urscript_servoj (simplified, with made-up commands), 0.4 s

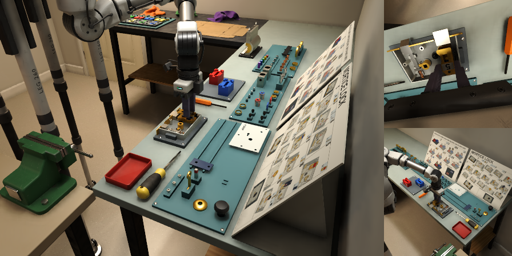R joints -64 103 101 130 87 73 117, 609 7 48, 0 0 -100, 2 100 0, 27. Torso joints 624. Camera 967 -723 529, -36 75 -56, 91 42 -2
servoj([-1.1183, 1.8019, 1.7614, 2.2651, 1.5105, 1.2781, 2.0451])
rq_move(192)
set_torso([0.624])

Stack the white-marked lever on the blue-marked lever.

servoj([-1.1160, 1.7956, 1.7729, 2.2622, 1.5212, 1.2738, 2.0450])
rq_move(255)
